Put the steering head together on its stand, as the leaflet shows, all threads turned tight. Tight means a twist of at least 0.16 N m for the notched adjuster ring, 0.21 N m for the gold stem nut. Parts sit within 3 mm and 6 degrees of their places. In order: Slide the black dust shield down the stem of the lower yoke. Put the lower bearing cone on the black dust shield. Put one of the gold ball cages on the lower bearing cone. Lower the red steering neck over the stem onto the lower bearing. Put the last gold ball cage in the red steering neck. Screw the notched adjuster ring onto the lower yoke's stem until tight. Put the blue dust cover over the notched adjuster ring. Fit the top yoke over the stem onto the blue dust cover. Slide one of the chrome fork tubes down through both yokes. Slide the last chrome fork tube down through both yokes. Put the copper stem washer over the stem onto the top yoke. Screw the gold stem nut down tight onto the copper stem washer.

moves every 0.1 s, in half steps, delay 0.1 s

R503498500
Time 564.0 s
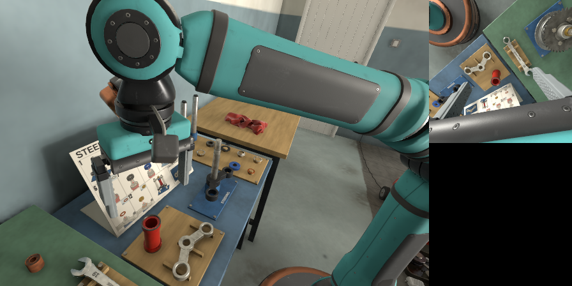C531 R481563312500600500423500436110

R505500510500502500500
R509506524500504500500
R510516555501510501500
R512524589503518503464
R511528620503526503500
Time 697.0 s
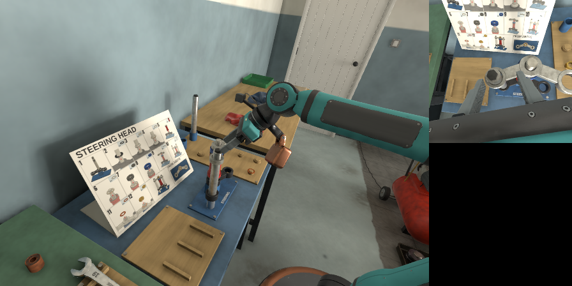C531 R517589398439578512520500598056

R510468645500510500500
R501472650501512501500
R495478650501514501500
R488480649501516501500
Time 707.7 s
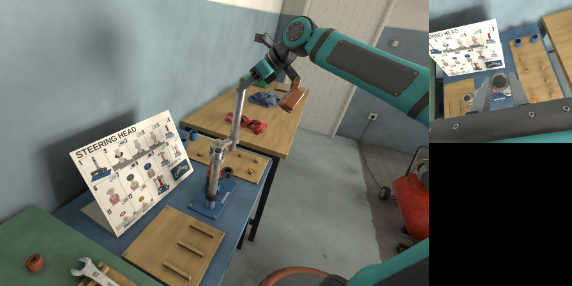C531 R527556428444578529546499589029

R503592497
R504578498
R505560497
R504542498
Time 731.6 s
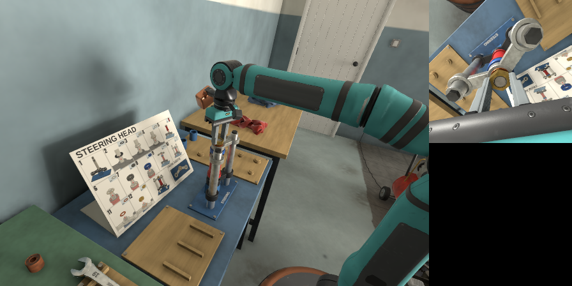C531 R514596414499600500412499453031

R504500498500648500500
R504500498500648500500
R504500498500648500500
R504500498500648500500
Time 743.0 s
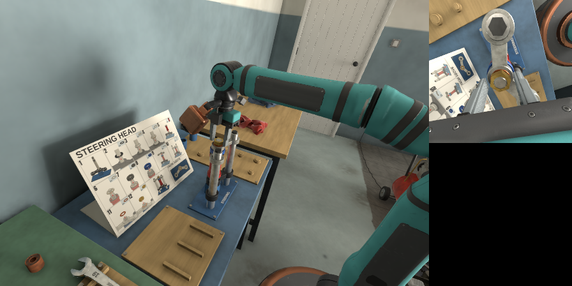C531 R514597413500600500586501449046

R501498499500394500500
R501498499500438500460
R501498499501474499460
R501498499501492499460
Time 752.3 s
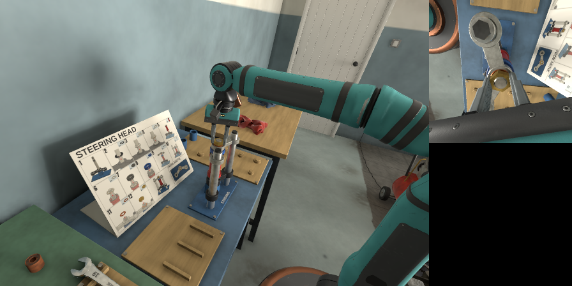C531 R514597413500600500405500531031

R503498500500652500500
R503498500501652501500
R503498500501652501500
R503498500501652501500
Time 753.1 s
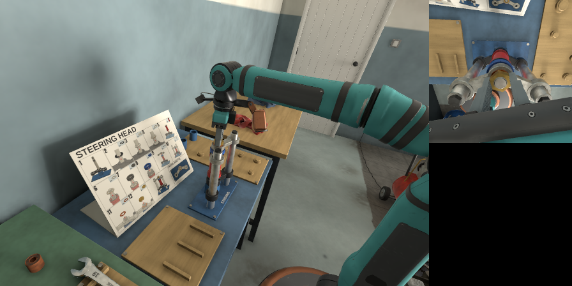C531 R514597413500600500535500594031

hold
hold
hold
hold
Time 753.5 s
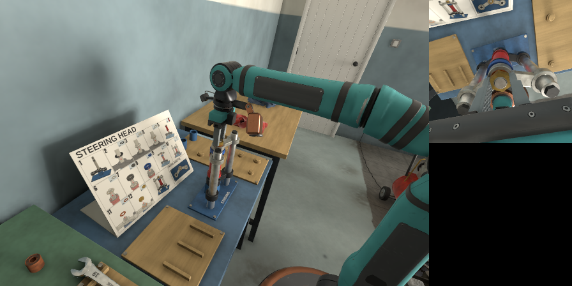C531 R514597413500600500547500588031

R503498500501500501515
hold
hold
hold
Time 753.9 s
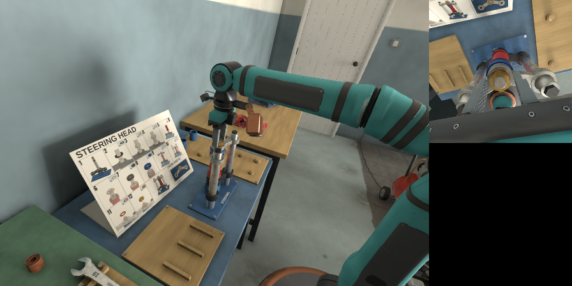C531 R514597414500600500547500588046

R501498499500478500500
R501498499500436500500
R501498499500392500500
R501498499500364500500
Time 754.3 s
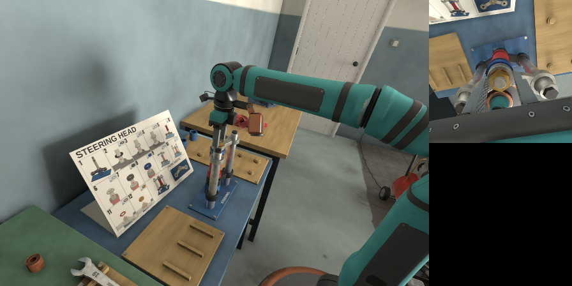C531 R514597413500600500531500595046

R501498499500352500500
R501498499501350499500
R501498499503348500500
R501498499501348501500
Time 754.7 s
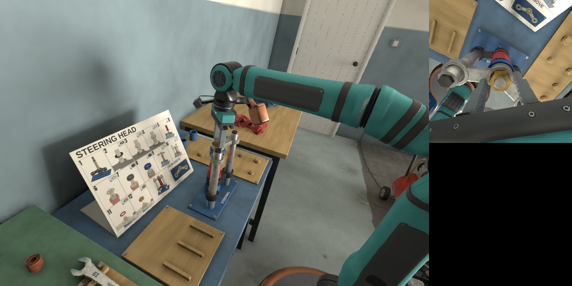C531 R514598413500600500463500593046

R503498497500348500500
R503498500500348500500
R503498500500348500500
R503498500501348501500
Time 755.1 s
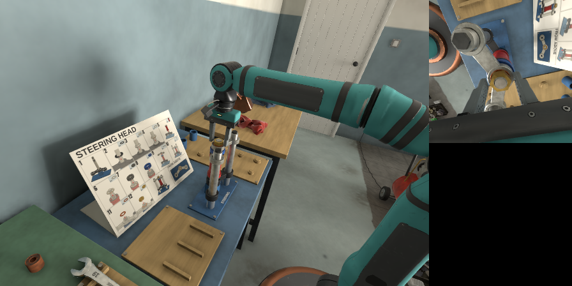C531 R514598413500600500407500535046

R501498499501348501500
R503498497501348501500
R501498499500348500500
R501498499500348500500
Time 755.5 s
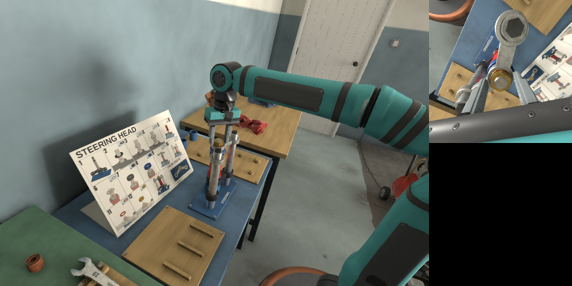C531 R514598413500600500411500455046

R501498499500348500500
R503496500500348500500
R503496500500348500500
R503496500499348501500
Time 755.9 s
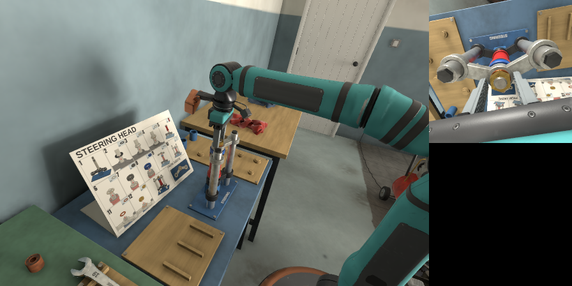C531 R514598413500600500473501404046

R501498499499348501500
R501498499500348500500
R501498499500348500500
R501498499500348500500
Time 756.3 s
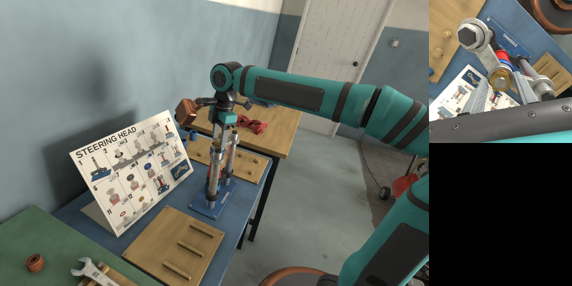C531 R514598413500600501562501421046

R503498500500348500500
R503498500500362500500
R501498499500402500500
R501498499500446500460
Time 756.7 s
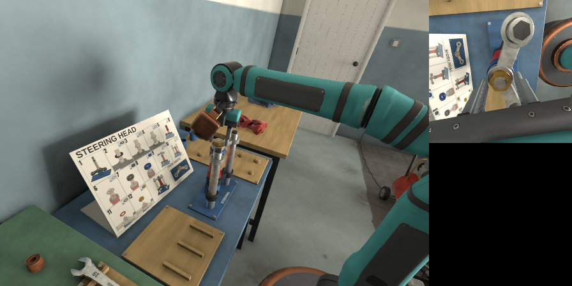C531 R514598413499600500599501489046

R501498499499480499460
R501498499500494500464
hold
R503498500500514500500
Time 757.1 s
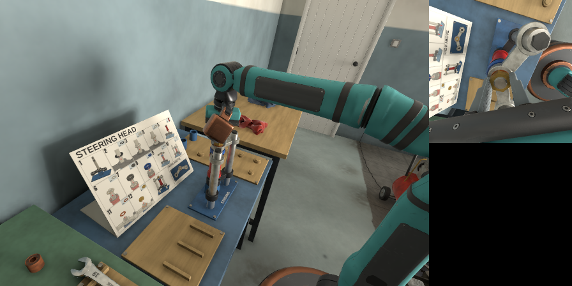C531 R514598413499600500600501504031

R503498500499556499500
R503498500499600499500
R503498500499632499500
R503498500499646499500
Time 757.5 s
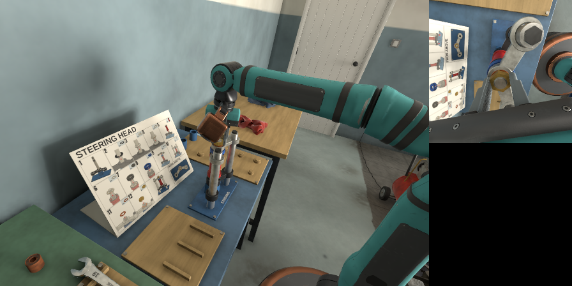C531 R514598413499600500598501482031

R503498500500652500500
R503498500500654500500
R503498500500654500500
R503498500500654500500
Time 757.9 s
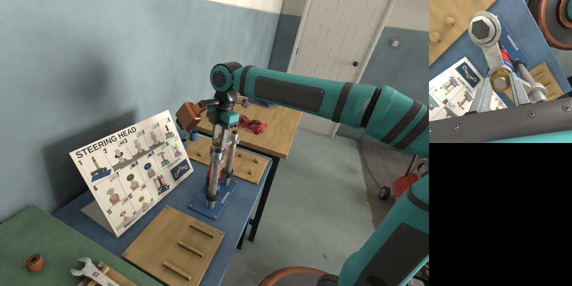C531 R514598413500600501546501411031

R503498500499654501500
R503498500499654501500
R503498500499654501500
R503498500499654501500
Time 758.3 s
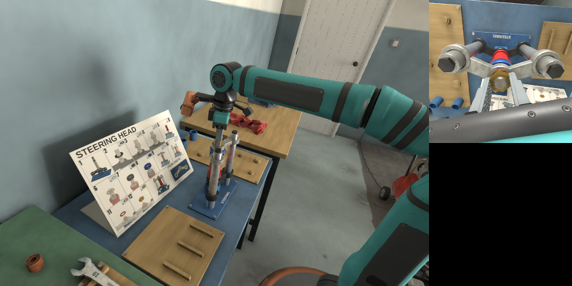C531 R514598413500600501474500403031

R503498500499654501500
R503498500499654501500
R503498500499654501500
R503498500500654500500
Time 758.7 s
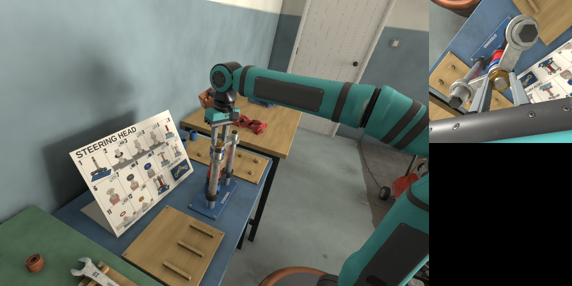C531 R514598413500600500407500464031

R503498500500654500500
R503498500500654500500
R503498500501654501500
R503498500501648501500
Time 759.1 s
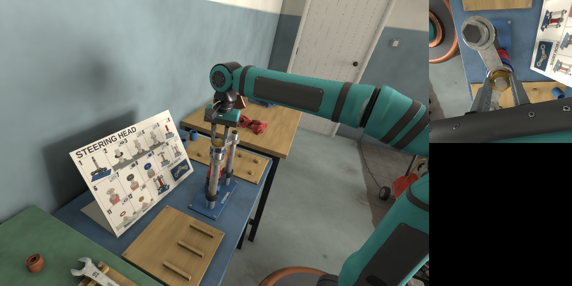C531 R514598413500600500410500545031

R503498500501630501500
R503498500501610501500
R503498500500596500500
R503498500500582500500
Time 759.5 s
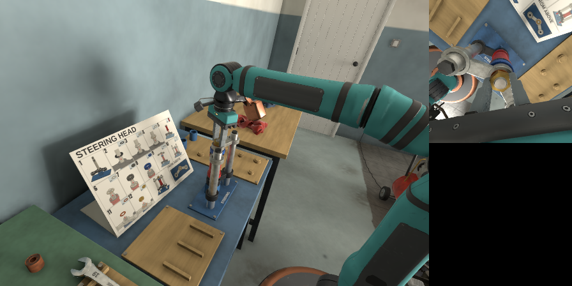C531 R514598413500600500453500588031

R503498500500558500500
R503498500500534500500
hold
hold
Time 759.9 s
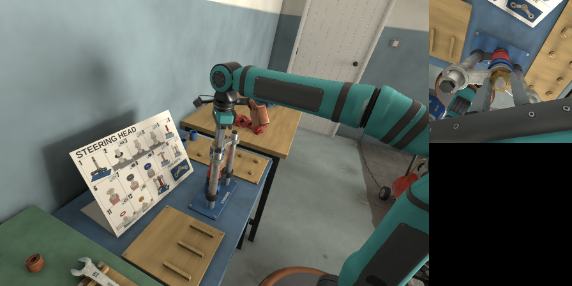C531 R514598413500600500485500599031

hold
hold
R503498500500506500515
hold
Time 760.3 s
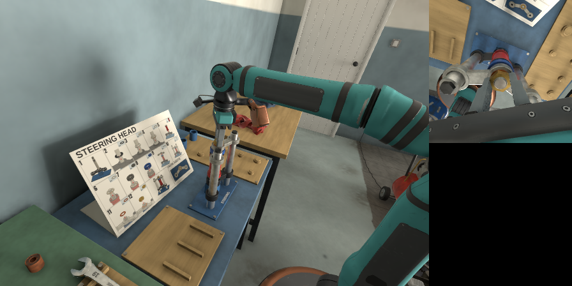C531 R514598413500600500486500599032

hold
hold
R501494499
R503480497
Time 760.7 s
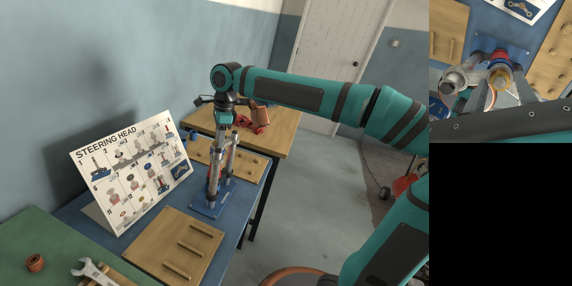C531 R514598414500600500488500599046

R504458496
R512426489
R522402482
R539392468
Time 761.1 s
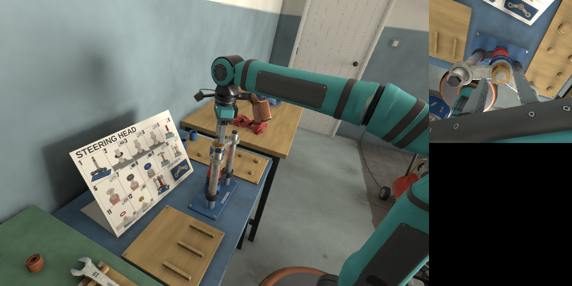C531 R515591413500600500489500599046

R555394456
R572410443
R584426433
R592446426
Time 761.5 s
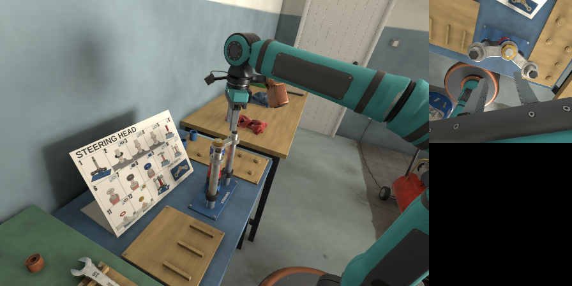C531 R523575406500600500489500599046

R590462425
R577478437
R557486454
R534494474
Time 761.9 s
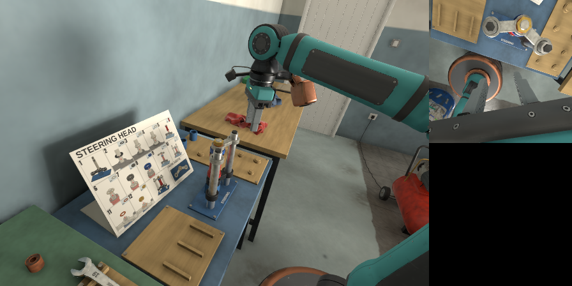C531 R536569395500600500489500599046

R518496486
hold
hold
hold
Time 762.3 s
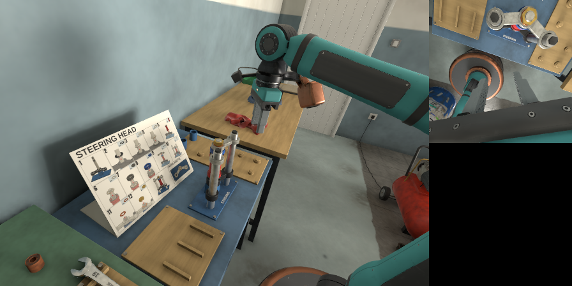C531 R539569393500600500489500599046

hold
hold
hold
hold
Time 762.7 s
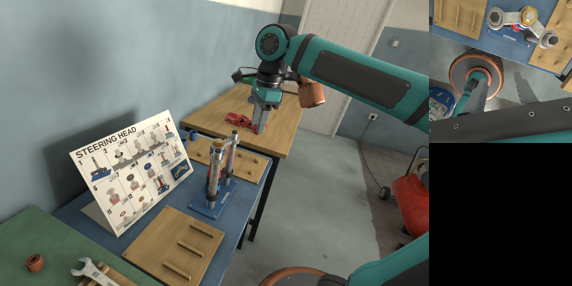C531 R539569393500600500489500599046

hold
hold
hold
hold
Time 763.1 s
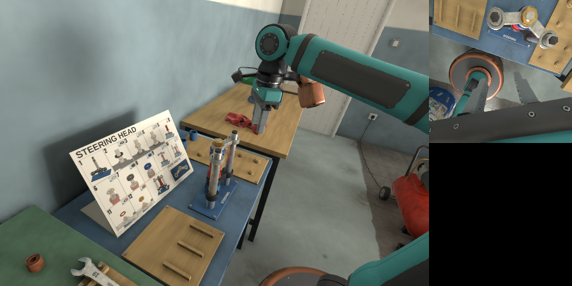C531 R539569393500600500489500599046

done
